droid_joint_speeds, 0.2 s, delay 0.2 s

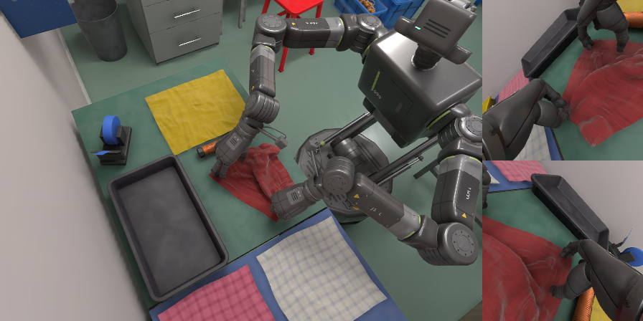R joints 111 23 -88 81 65 -69 51, 677 -47 817, 0 0 -100, 98 21 0, 68, tips 15 7 124, 24 87 125, 6 92 126, -10 40 66, -21 39 60. L joints 102 40 -75 102 61 -78 51, 616 132 822, -1 0 -100, -98 19 0, 0, tips 18 -36 125, 21 -50 126, 7 -45 124, -10 -43 56, -22 -42 51. Torso joints 110. Base. Camera 892 291 1644, -27 -37 -89, -87 48 7

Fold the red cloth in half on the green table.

[0.05, 0.23, 0.04, 0.59, -0.04, -0.21, 0.32, 0.30, 0.000, 0.000, 0.000, 0.000, 0.000, 0.000, 0.000, -0.021, -0.005, 0.000, 0.000, 0.000, 0.000, 0.000, 0.000, 0.00, 0.00, 0.00, -0.01, 0.00, 0.01, -0.01, 1.00, 0.000, 0.000, 0.000, 0.000, 0.000, 0.000, 0.000, 0.000, 0.000, 0.000, 0.000, 0.000, 0.000, 0.000, 0.000, 0.001, 0.000, 0.000, 0.00]
